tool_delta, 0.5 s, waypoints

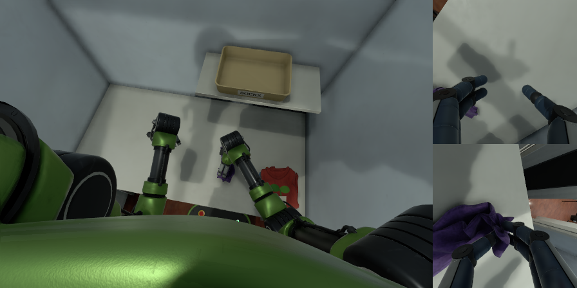R 31 895 229, -24 81 -53, -35 -58 -73, 0, tips 0 -9 144, 12 4 147, -12 4 147. L -204 795 377, 0 100 0, -52 0 85, 56, tips 0 37 146, 12 -36 147, -12 -36 147. Base. Camera 967, 0 92 40, 100 0 0

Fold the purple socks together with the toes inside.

R499474491468509489501t500527484i500478487m500478487 L500500500500500500499t500501500i500500500m500500500 B500500500
